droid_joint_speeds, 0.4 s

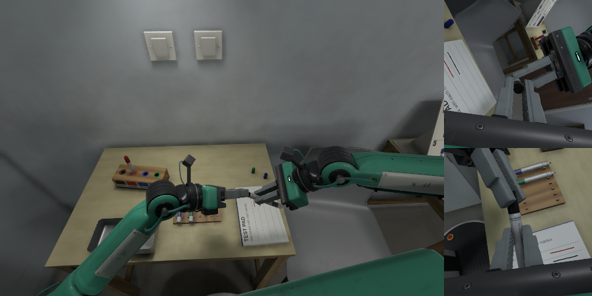R joints 66 77 -87 139 -95 37 -19, 388 -176 929, 18 69 -70, 97 -26 0, 13. L joints 22 18 -49 124 -120 53 27, 399 -127 948, 8 -95 -30, -62 -28 73, 12. Torso joints 624. Base. Head -11 46. Camera 133 -18 1416, 68 -14 -72, -20 -98 0

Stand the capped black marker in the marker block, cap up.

[0.00, 0.00, 0.00, 0.00, 0.00, 0.00, 0.00, 1.00, 0.01, 0.03, 0.03, 0.02, 0.04, 0.01, 0.00, 1.00, 0.000, 0.000, 0.000, 0.000, 0.00, 0.00]
